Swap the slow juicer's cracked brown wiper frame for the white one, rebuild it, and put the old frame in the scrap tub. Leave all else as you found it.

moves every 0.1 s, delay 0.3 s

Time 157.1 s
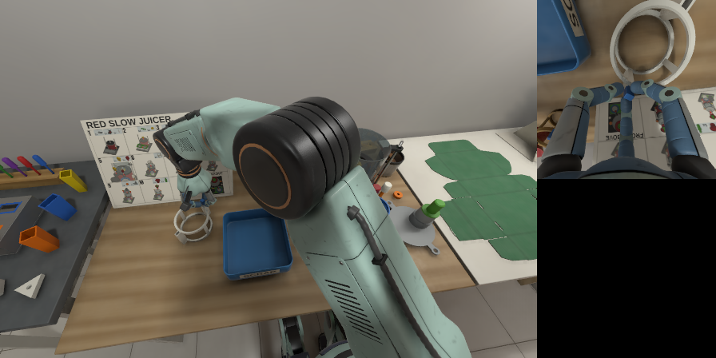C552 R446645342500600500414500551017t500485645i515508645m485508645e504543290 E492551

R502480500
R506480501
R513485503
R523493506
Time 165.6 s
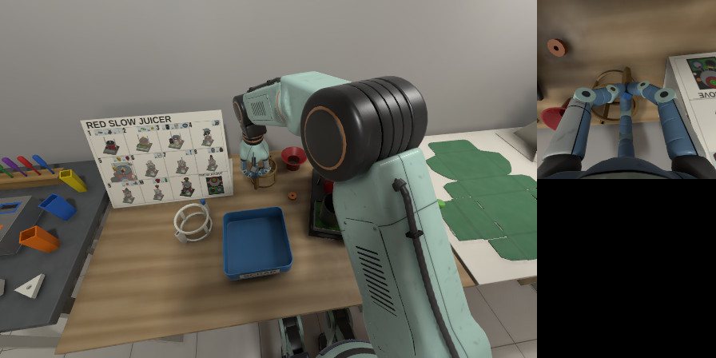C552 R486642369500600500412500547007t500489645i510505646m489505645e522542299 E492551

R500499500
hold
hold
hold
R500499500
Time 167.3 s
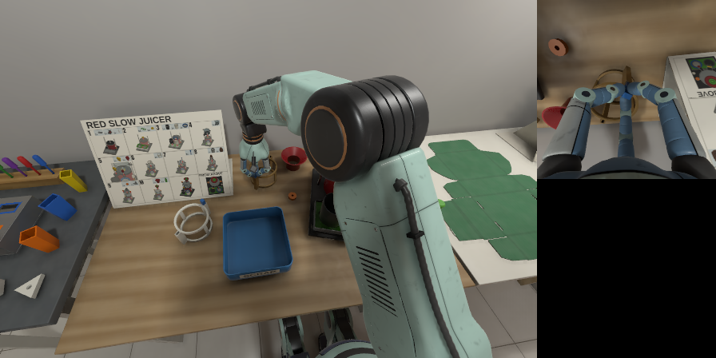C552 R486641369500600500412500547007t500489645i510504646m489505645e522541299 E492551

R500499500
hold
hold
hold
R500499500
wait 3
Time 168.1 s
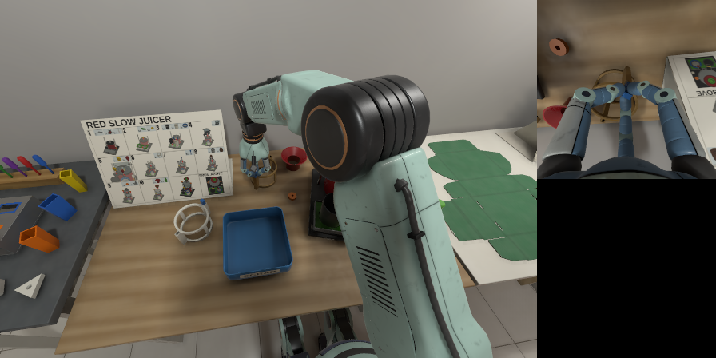C552 R486641369500600500412500547007t500489645i510504646m489505645e522541299 E492551

R500499500
hold
R500499500
hold
hold
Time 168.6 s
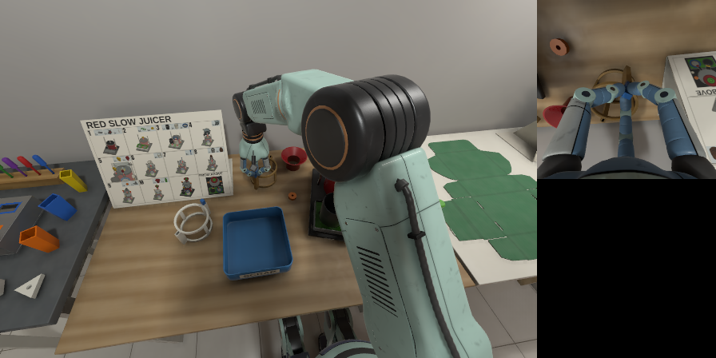C552 R486640369500600500412500547007t500489645i510504646m489505645e522541299 E492551

R500499500
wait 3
R500499500
hold
R500499500
hold
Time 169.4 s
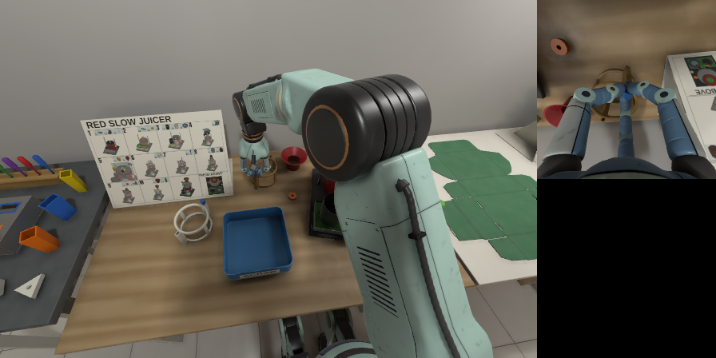C552 R486640369500600500412500547007t500489645i510504646m489505645e522541299 E492551

hold
R500499500
hold
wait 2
R500499500
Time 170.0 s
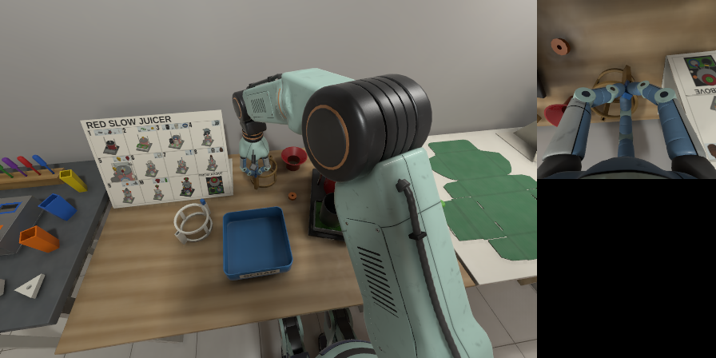C552 R486639369500600500412500547007t500489645i510504646m489505645e522541299 E492551

hold
hold
hold
R500499500
hold
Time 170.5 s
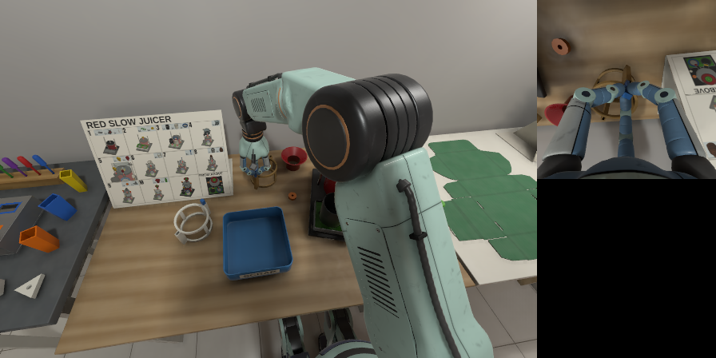C552 R486639369500600500412500547007t500489645i510504646m489505645e522541298 E492551

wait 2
R500499500
hold
R500499500
hold
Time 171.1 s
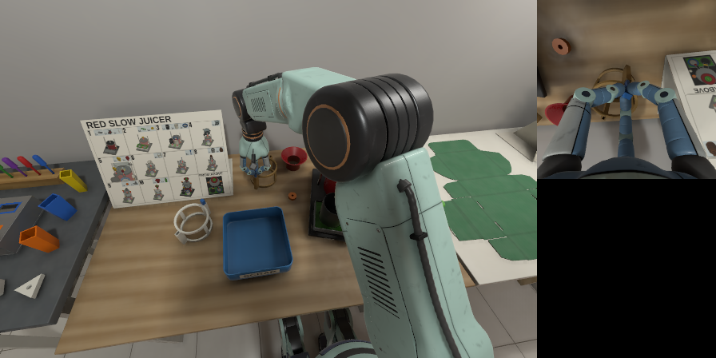C552 R486639369500600500412500547007t500489645i510504646m489505645e522541298 E492551

R500499500
hold
hold
hold
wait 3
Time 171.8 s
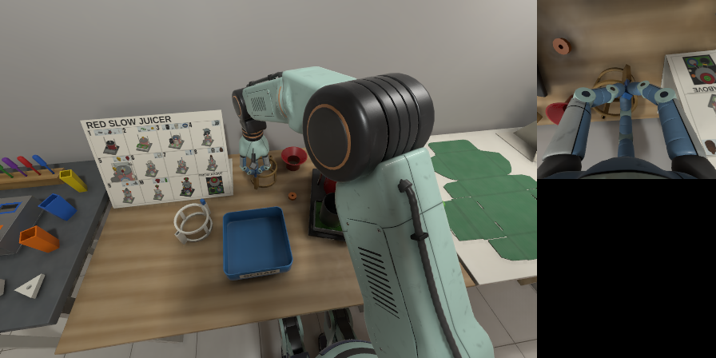C552 R486638369500600500412500547007t500489645i510504646m489505645e522540298 E492551

R500499500
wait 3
R500499500
hold
hold
R500499500
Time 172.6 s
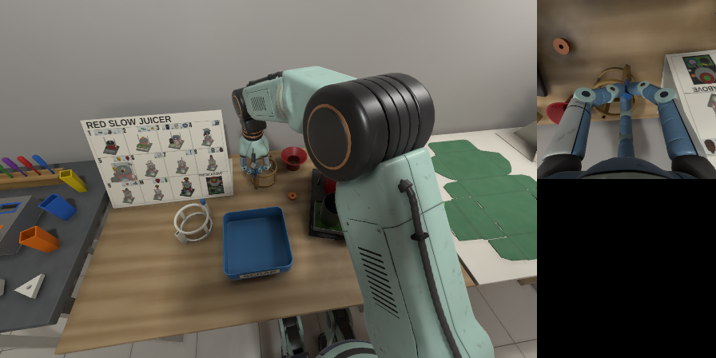C552 R486638369500600500412500547007t500489645i510504646m489505645e522540298 E492551

hold
hold
hold
hold
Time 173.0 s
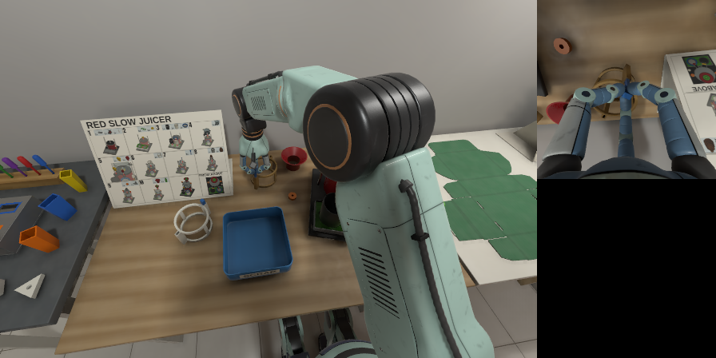C552 R486637369500600500412500547007t500489645i510504646m489505645e522540298 E492551

R500499500
hold
R500499500
hold
hold
R500499500
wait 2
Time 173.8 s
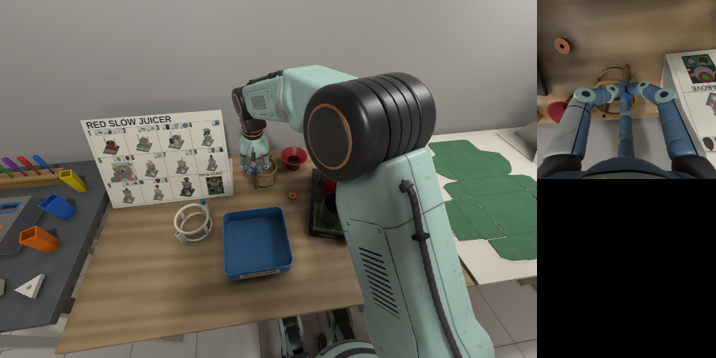C552 R486637369500600500412500547007t500489645i510504646m489505645e523540298 E492551

hold
R500499500
hold
hold
hold
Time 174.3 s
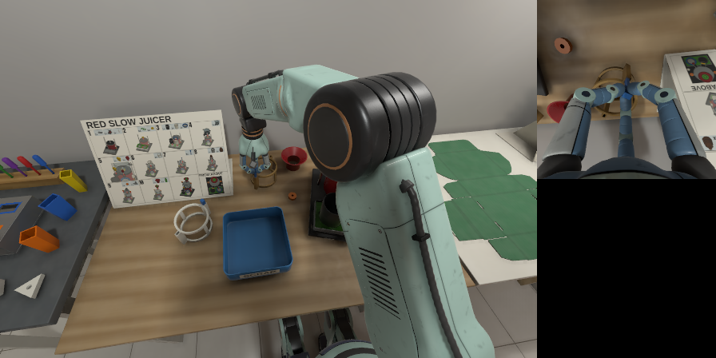C552 R486637369500600500412500547007t500489645i510504646m489505645e523540298 E492551

R500499500
hold
hold
hold
R500499500
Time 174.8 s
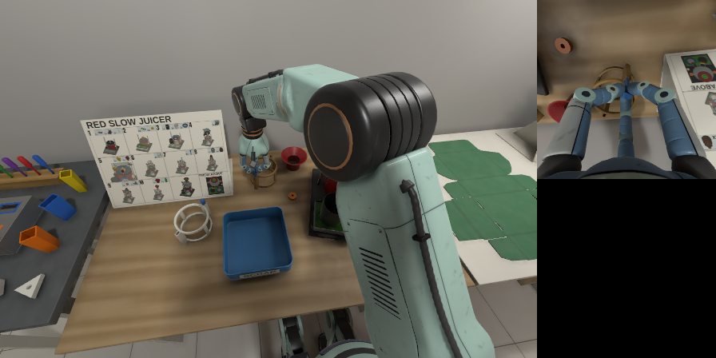C552 R486636369500600500412500547007t500489645i510504646m489505645e523540298 E492551

hold
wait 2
R500499500
hold
hold
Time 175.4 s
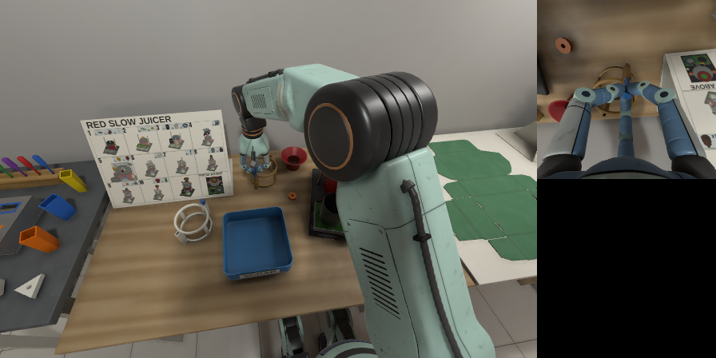C552 R486636369500600500412500547007t500489645i510504646m489505645e523540298 E492551

hold
R500499500m511496494
hold
hold
R500499500
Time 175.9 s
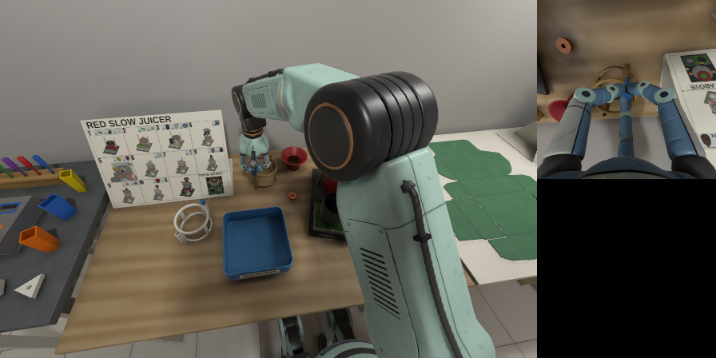C552 R486636369500600500412500547007t500489645i510504646m489505645e523540298 E492551

hold
Rm512497494
hold
R500499500
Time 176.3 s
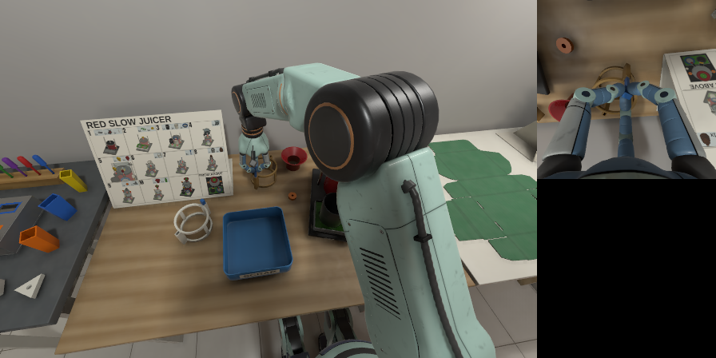C552 R486636369500600500412500547007t500489645i510504646m489505645e523540298 E492551

hold
hold
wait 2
R500499500
hold
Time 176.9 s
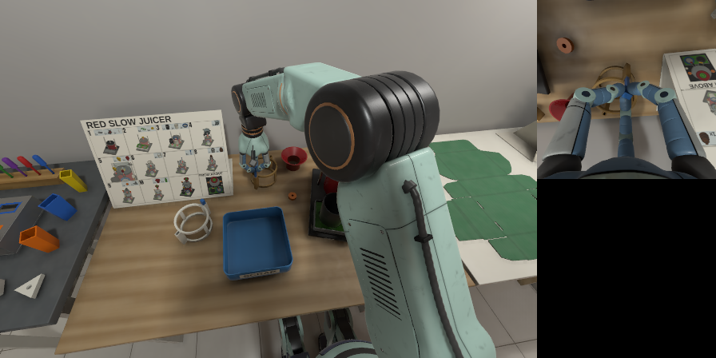C552 R486635369500600500412500547007t500489645i510504646m489505645e523539298 E492551

hold
hold
R500499500
hold
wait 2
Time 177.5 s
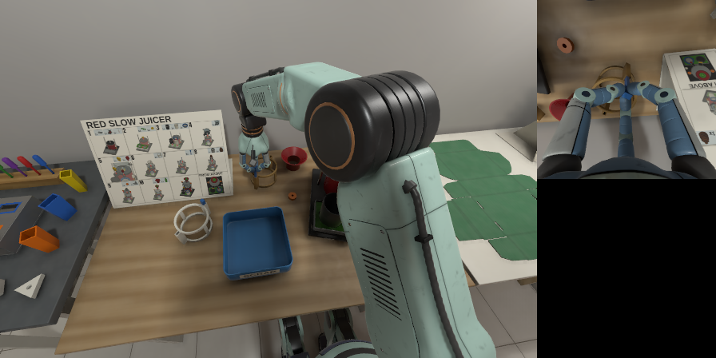C552 R486635369500600500412500547007t500489645i510504646m489505645e523539297 E492551

R500499500
hold
Ri488496494
hold
R500499500
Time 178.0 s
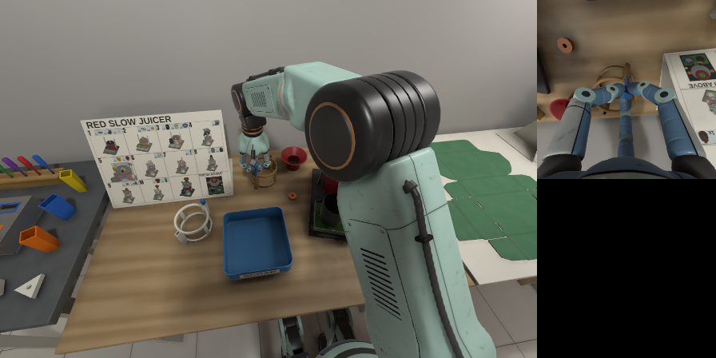C552 R486635369500600500412500547007t500489645i510504646m489505645e523539297 E492551

hold
hold
hold
R500499500
hold
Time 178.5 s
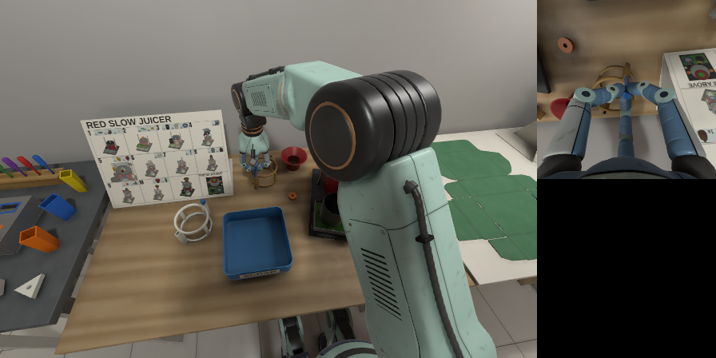C552 R486634369500600500412500547007t500489645i510504646m489505645e523539297 E492551

hold
hold
R500499500
hold
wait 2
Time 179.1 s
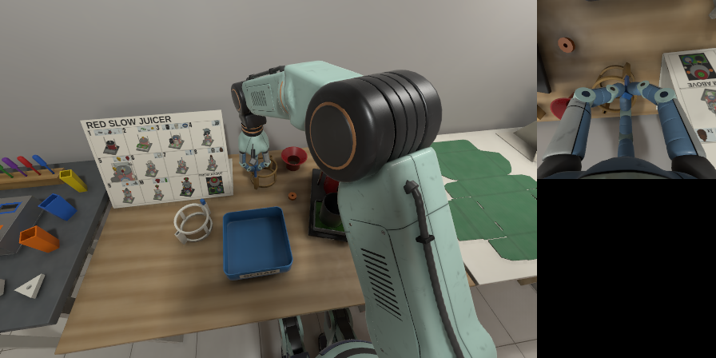C552 R486634369500600500412500547007t500489645i510504646m489505645e523539297 E492551

R500499500
hold
hold
hold
R500499500
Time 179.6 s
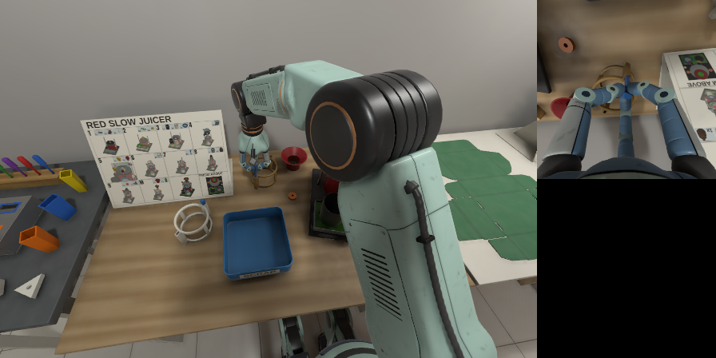C552 R486634369500600500412500547007t500489645i510504646m489505645e523539297 E492551

hold
hold
hold
hold
R500499500
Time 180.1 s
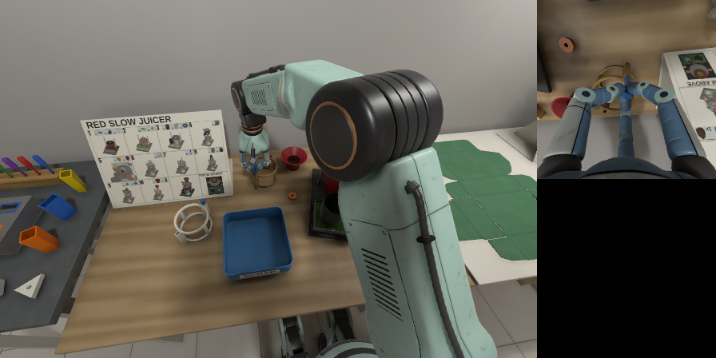C552 R486633369500600500412500547007t500489645i510504646m489505645e523539297 E492551

hold
hold
R500499500
hold
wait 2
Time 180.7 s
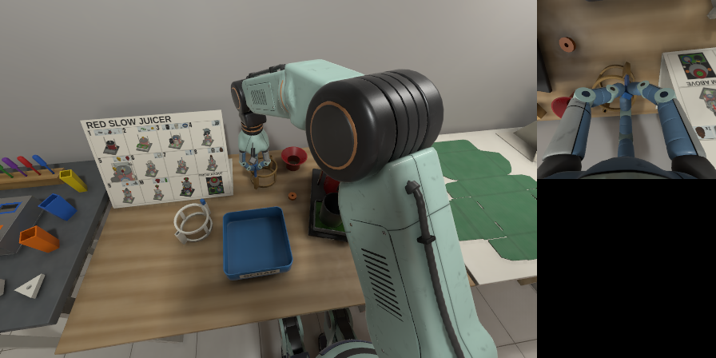C552 R486633369500600500412500547007t500489645i510504646m489505645e523539297 E492551

R500499500
hold
hold
hold
R500499500
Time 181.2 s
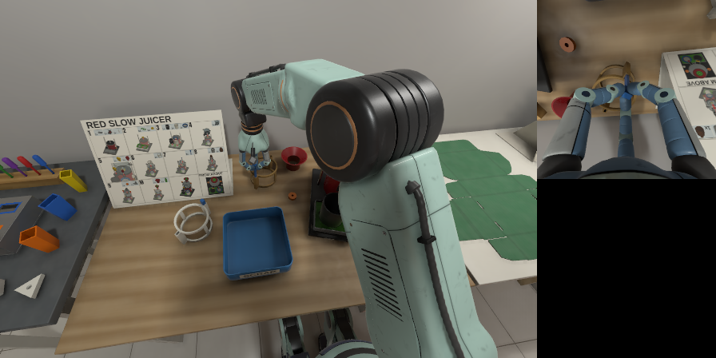C552 R486633369500600500412500547007t500489645i510504646m489505645e523539297 E492551

hold
hold
hold
hold
hold
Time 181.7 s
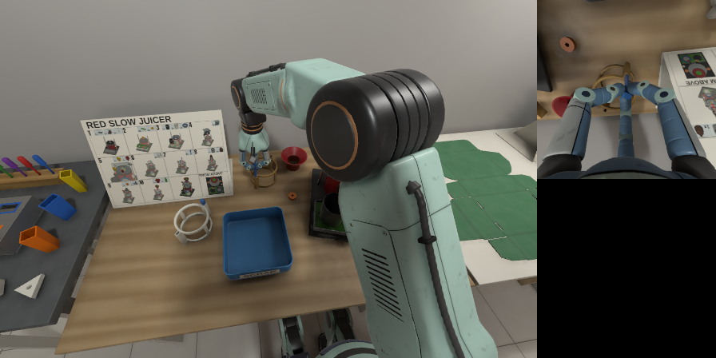C552 R486632369500600500412500547007t500489645i510504646m489505645e523539297 E492551

R500499500
hold
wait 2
R500499500
hold
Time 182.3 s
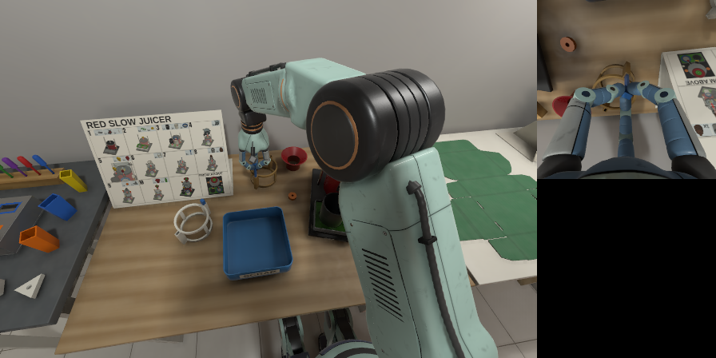C552 R486632369500600500412500547007t500489645i510504646m489505645e523539297 E492551

hold
hold
hold
R500499500
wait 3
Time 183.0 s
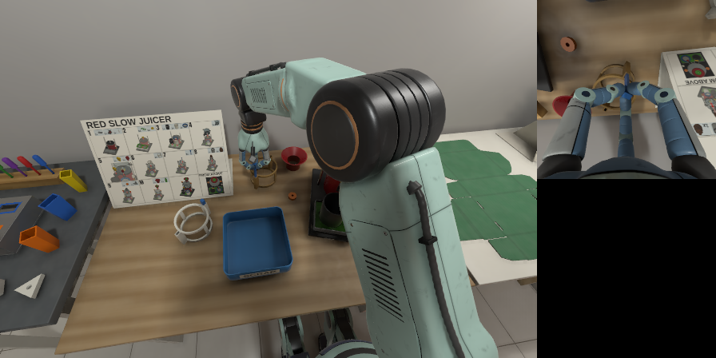C552 R486632369500600500412500547007t500489645i510504646m489505645e523538297 E492551

R500499500m512498494
hold
hold
hold
R500499500i487496493
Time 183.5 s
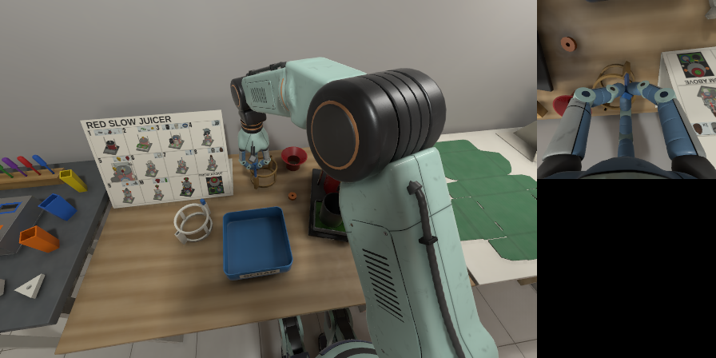C552 R486631369500600500412500547007t500489645i510504646m489505645e523538297 E492551

hold
hold
hold
R500499500m511497494
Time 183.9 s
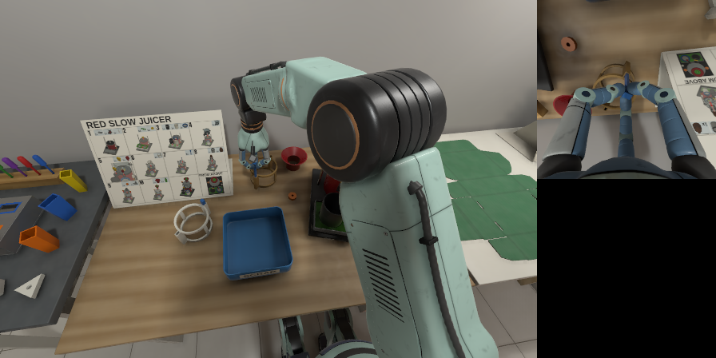C552 R486631369500600500412500547007t500489645i510504646m489505645e523538297 E492551

hold
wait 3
R500499499
hold
R500499500
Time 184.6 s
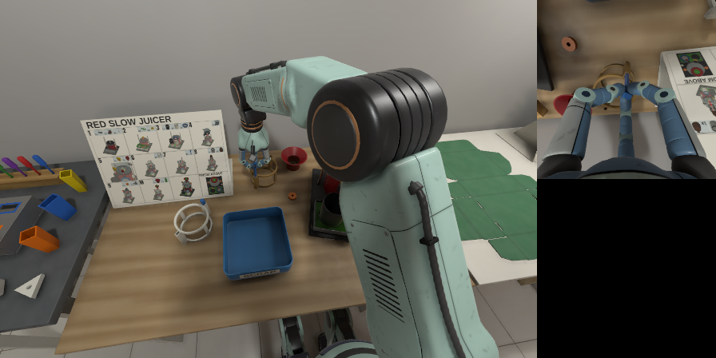C552 R486631369500600500412500547007t500489645i510504646m489505645e523538296 E492551

Rm511497495
hold
hold
R500499500
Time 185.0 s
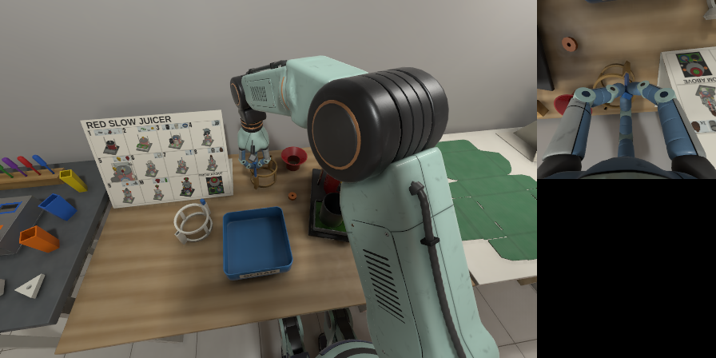C552 R486630369500600500412500547007t500489645i510504646m489505645e523538296 E492551

hold
hold
R500499500
hold
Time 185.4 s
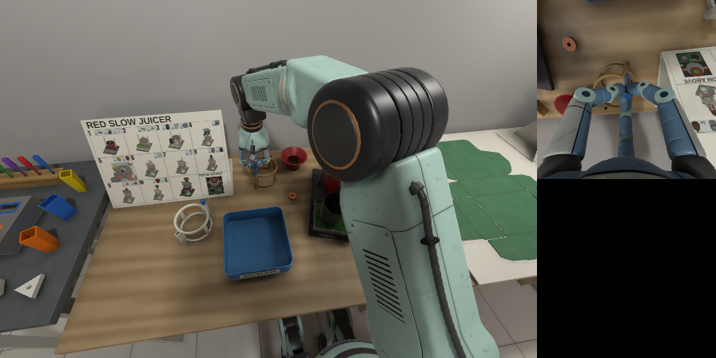C552 R486630369500600500412500547007t500489645i510504646m489505645e523538296 E492551

Rt500502499
hold
R500499500
hold
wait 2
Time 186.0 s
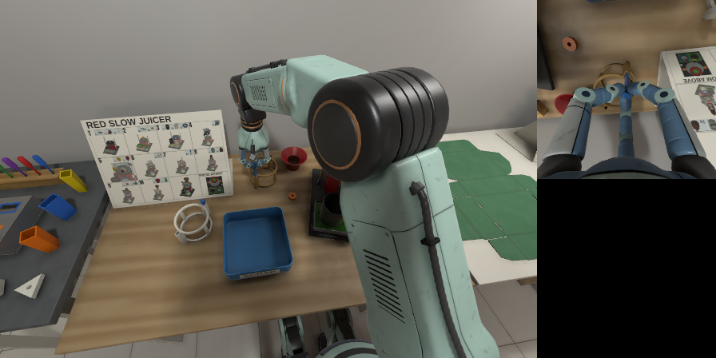C552 R486630369500600500412500547007t500489645i510504646m489505645e523538296 E492551

hold
R500499500i487497493
hold
hold
hold
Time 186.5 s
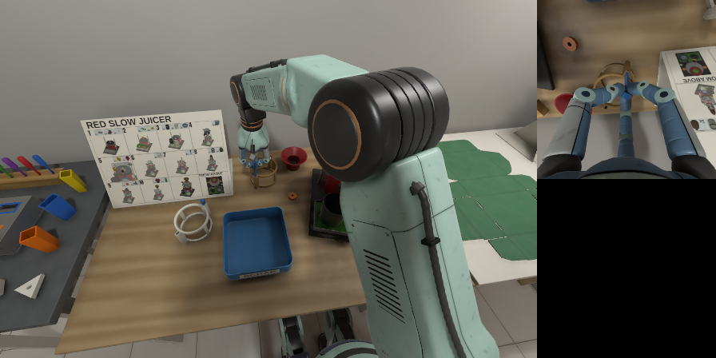C552 R486630369500600500412500547007t500489645i510504646m489505645e523538296 E492551

R500499500t500503499
hold
hold
R500499500
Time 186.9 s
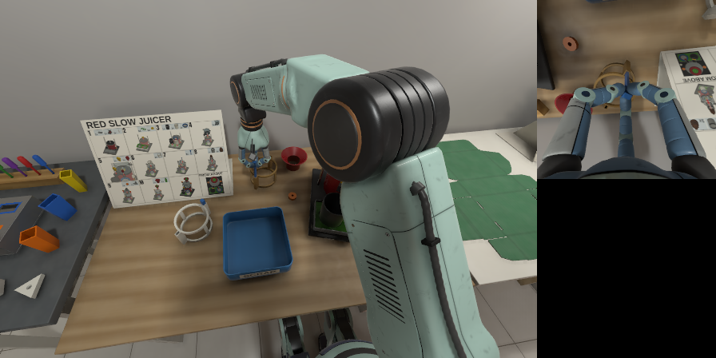C552 R486630369500600500412500547007t500489645i510504645m489505645e523538296 E492551

hold
hold
hold
R498493498t500506497i484494490m516494491
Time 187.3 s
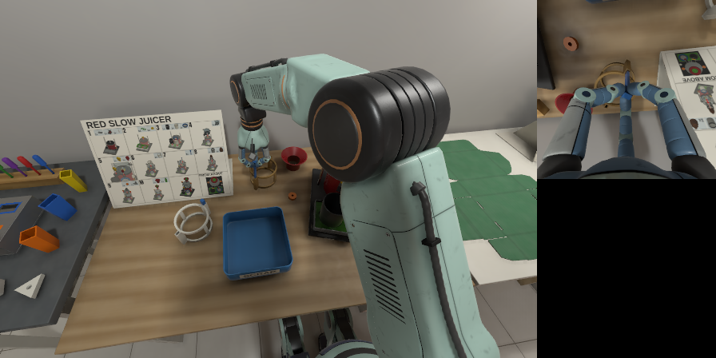C552 R486629369500600500412500547007t500489645i510505645m489505646e523538296 E492551

R495487495t500507497i483494490m517494491
R490489490
R483494484500501500500
R474497476i483493490
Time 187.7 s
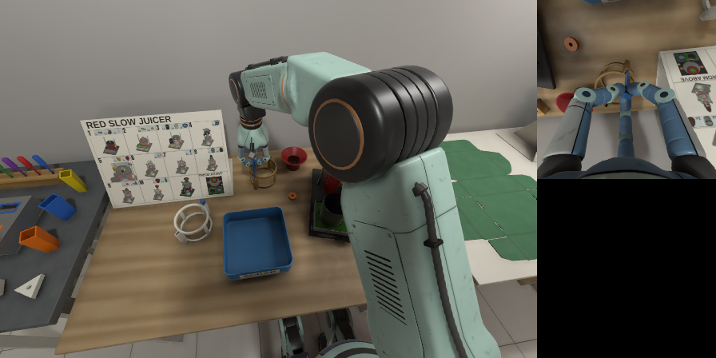C552 R486627369500600500412500547006t500489645i509504645m489505645e523537296 E492551

R468497470
R465496467
R464496466i483494490
R463497465500501500500
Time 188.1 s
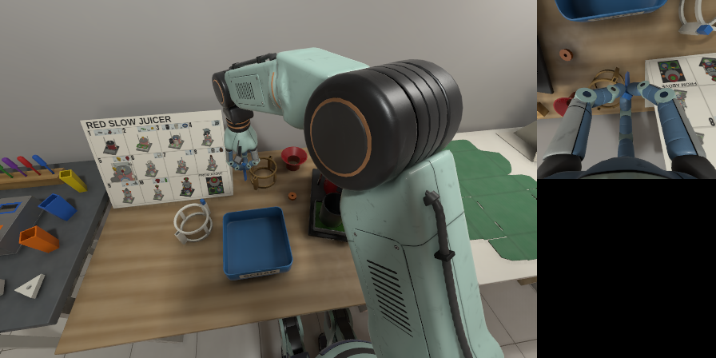C552 R477624360500600500412500548006t500490645i509504645m489505645e522534291 E492551

R464497466
R464497466499501501500
R464497466
R463497466
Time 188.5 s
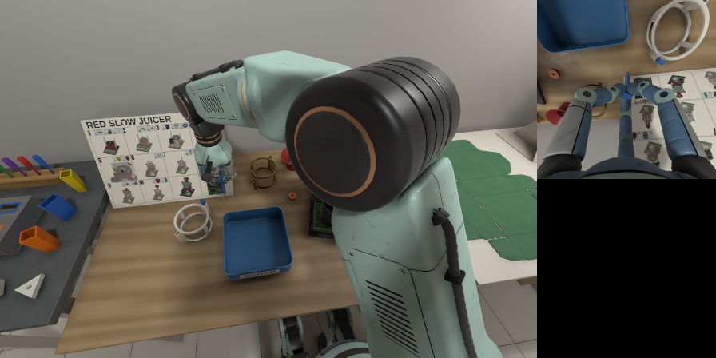C552 R461623345501600501413500549006t500490645i509504645m489505645e517532285 E492551

R464497467
R466497468500501500500
R469497471
R476500478
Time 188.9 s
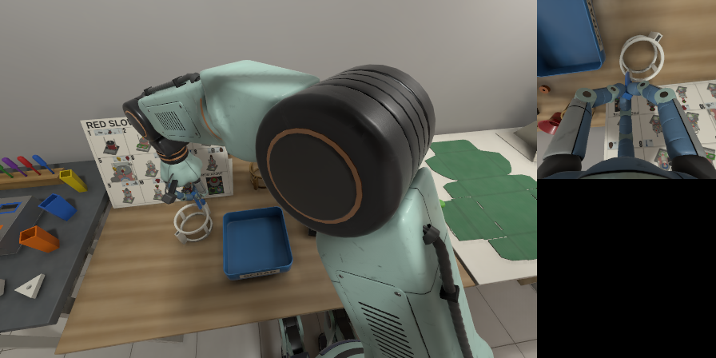C552 R445622331500600500413500550006t500490645i509504645m489505645e511531280 E492551

R484504485499500501500
R491509492
R496513496
R499509498
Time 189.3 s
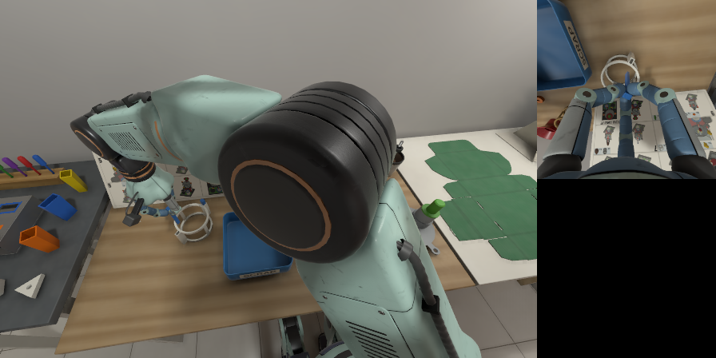C552 R433621319500600500414500551006t500490645i509504645m489505645e504533277 E492551

hold
R500500500
hold
R500501500
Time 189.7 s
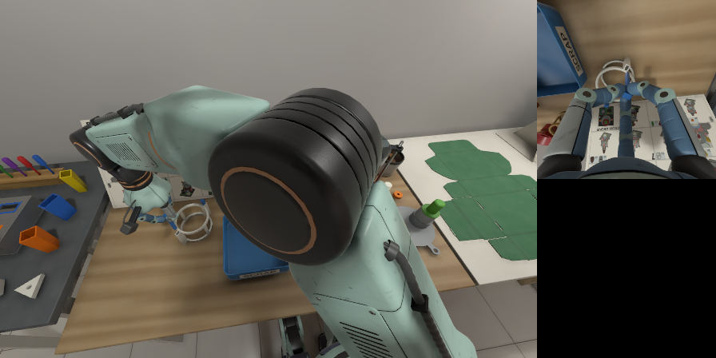C552 R431625318500600500414500551006t500490645i509504645m489505645e502534277 E492551

R501504498500499500500
R501508496
R500509497500499500500
R500507499
R500505500
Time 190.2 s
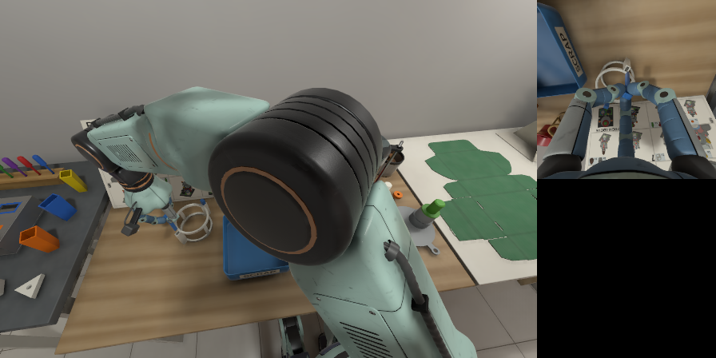C552 R431626317500600500413500550006t500490645i509504645m489505645e502534276 E492551

R500505500
R500506500
R500505500
R500503500
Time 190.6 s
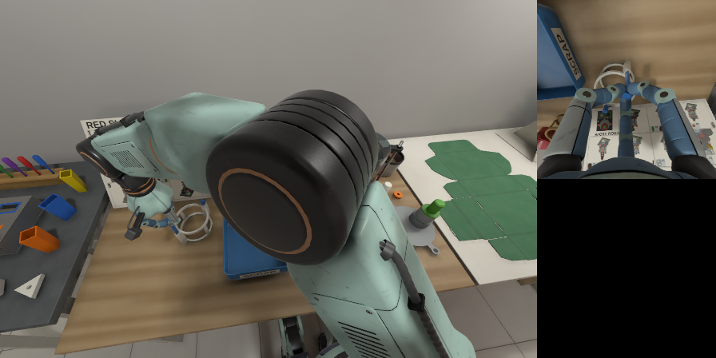C552 R431629316500600500413500549006t500490645i509504645m489505645e502534277 E492551

hold
hold
R500508500
R500516500
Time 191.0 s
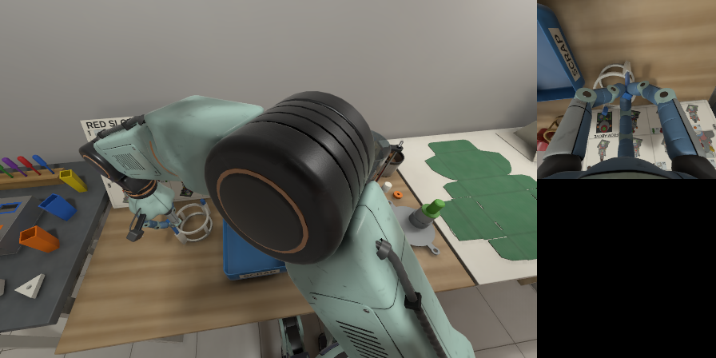C552 R431631317500600500413500549006t500490645i509504645m489505645e501535277 E492551

R500520500
R500520500t500506496m517495490
R500521500
R500520500
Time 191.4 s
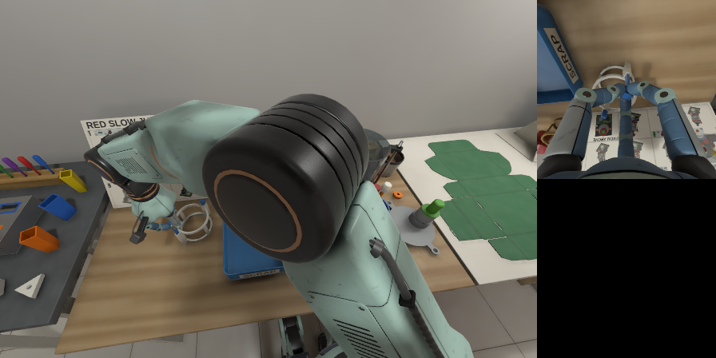C552 R431634317500600500413500549006t500490645i509504645m489505645e501536278 E492551

R500517500
R500514500
R501511500
R501509500
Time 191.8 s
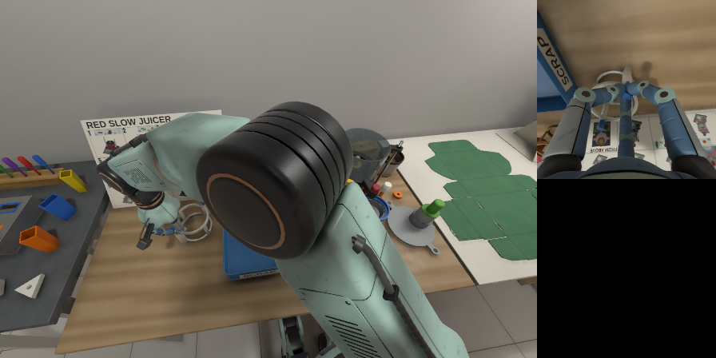C552 R431642316500600500413500549005t500490644i509504645m489505645e499538279 E492551

hold
hold
R500502501500500499500t500504498i487496493m513496494
R500501501t500502499i495499498m505499498
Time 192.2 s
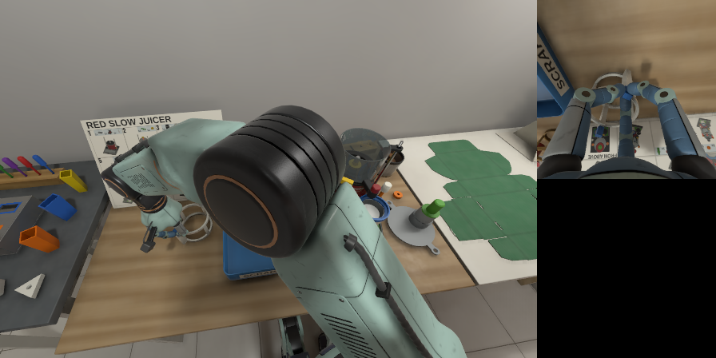C552 R431645316499600500413500549005t500490644i509504645m489505645e498540280 E492551

R500501500t500499500i501501500m499501500
Rt500497500i502502500m497502500
Rt500496500i503502500
Rt500497500m498501500
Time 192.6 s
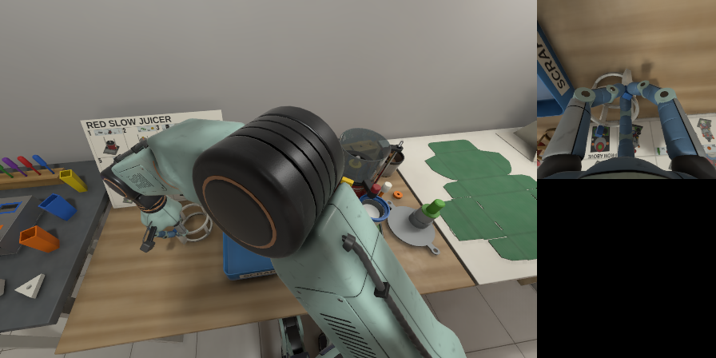C552 R431645316500600500413500549007t500489645i510504645m489505645e497540280 E492551

Rt500499500
R500496500t500498501i502502501m499501501
R500488500t500497502i503502501m499502501
R501482501t500497502i503502501m498502501
